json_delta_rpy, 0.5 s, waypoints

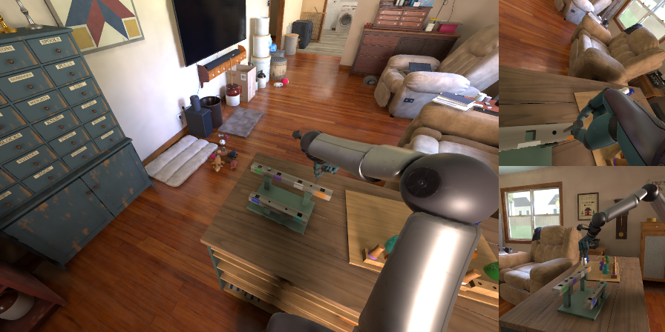R 637 154 229, 0 0 -100, 81 -59 0, 2, tips 16 35 124, 16 60 126, 7 45 62, -10 43 56, -22 42 51. Base. Camera 18 189 796, 66 30 -69, 41 -91 0

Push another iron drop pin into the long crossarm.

{"arm": {"position": {"x": 2.5, "y": 18.7, "z": -8.0}, "rotation": {"roll": 0.1, "pitch": -0.1, "yaw": -0.1}, "grip": 0.00, "thumb": {"thumb_x": 2.1, "thumb_y": 16.1, "thumb_z": -6.0}, "index": {"index_x": 2.5, "index_y": -17.2, "index_z": -6.2}, "middle": {"middle_x": 0.0, "middle_y": -0.7, "middle_z": 0.8}, "ring": {"ring_x": -0.1, "ring_y": 0.3, "ring_z": -0.3}, "little": {"little_x": 0.4, "little_y": 0.0, "little_z": 0.2}}, "base": {"forward": -0.1, "left": -0.1, "turn_left": 0.0}}
